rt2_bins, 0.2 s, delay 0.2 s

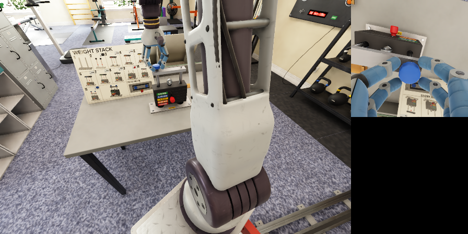R 800 -180 1055, -1 0 -100, 20 98 0, 25, tips 18 -21 147, 18 21 147, -18 21 147, -18 -21 146. Base. Head -41 46. Camera 292 138 1329, 53 -45 -72, -65 -76 0

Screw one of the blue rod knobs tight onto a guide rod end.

0 128 128 128 129 128 219 228 128 129 128 128 127 128 128 126 128 128 129 128 128 128 128 128 128
